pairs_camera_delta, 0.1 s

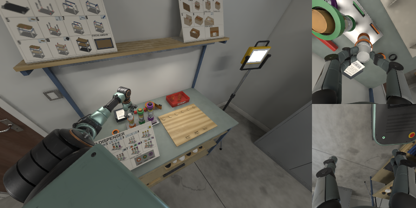R 240 924 563, 11 66 74, -79 -39 47, 126, tips 0 -75 146, 12 74 147, -12 74 147. L -220 90 871, -1 72 69, -34 65 -68, 24, tips 0 21 145, 12 -20 146, -12 -21 147. Base. Head 35 43. Camera 1699, 0 -73 -69

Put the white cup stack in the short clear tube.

R: position x=+0 y=+0 z=+0 index index_x=+0 index_y=+0 index_z=+0 | L: position x=+1 y=+10 z=+10 rotation rx=+0.1 ry=+0.0 rz=+0.0 grip=-15 thumb thumb_x=+0 thumb_y=-9 thumb_z=-3 index index_x=+0 index_y=+7 index_z=-2 middle middle_x=+0 middle_y=+8 middle_z=-3 | base forward=+0 left=+0 turn_left=+0.0 | head pan=-0.1 tilt=+0.0
